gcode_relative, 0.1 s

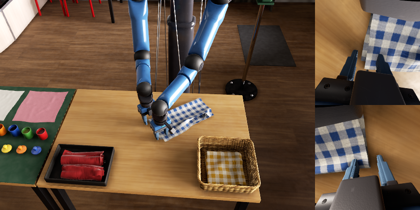R 486 -92 19, 2 7 -100, 64 -77 -5, 43. L 577 -11 20, -9 0 -100, -64 77 5, 44. Base. Camera 1448 169 1156, -68 -15 -72, -18 98 -3

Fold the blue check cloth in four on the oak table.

T1 G91 G1 X0.2 Y0.1 Z-0.8
T2 G91 G1 X-0.1 Y0.0 Z-3.1
